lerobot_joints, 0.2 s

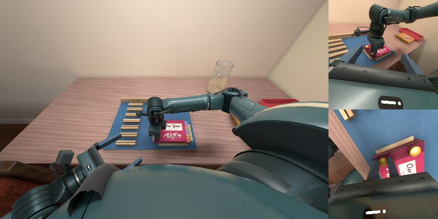R joints 57 40 -79 112 -117 89 15, 384 -139 825, 0 0 -100, 82 -58 0, 24. L joints 18 55 -56 142 -136 19 1, 295 2 983, 32 -93 -20, -95 -33 1, 110. Torso joints 403. Base. Head -27 46. Camera 101 -36 1332, 62 -31 -72, -45 -89 0
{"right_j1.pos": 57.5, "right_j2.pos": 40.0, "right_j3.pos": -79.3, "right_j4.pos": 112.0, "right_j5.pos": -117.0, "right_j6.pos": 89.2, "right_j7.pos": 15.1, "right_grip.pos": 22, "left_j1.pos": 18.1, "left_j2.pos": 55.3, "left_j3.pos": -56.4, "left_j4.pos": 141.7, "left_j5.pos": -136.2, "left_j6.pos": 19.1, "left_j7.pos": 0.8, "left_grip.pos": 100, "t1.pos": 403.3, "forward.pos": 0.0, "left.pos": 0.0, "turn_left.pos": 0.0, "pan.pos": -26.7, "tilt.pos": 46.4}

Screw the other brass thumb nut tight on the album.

{"right_j1.pos": 54.0, "right_j2.pos": 39.3, "right_j3.pos": -75.2, "right_j4.pos": 111.9, "right_j5.pos": -119.0, "right_j6.pos": 91.3, "right_j7.pos": 42.4, "right_grip.pos": 17, "left_j1.pos": 18.2, "left_j2.pos": 55.3, "left_j3.pos": -56.4, "left_j4.pos": 141.6, "left_j5.pos": -136.1, "left_j6.pos": 19.0, "left_j7.pos": 0.7, "left_grip.pos": 100, "t1.pos": 403.3, "forward.pos": -0.1, "left.pos": 0.0, "turn_left.pos": 0.0, "pan.pos": -26.6, "tilt.pos": 46.4}
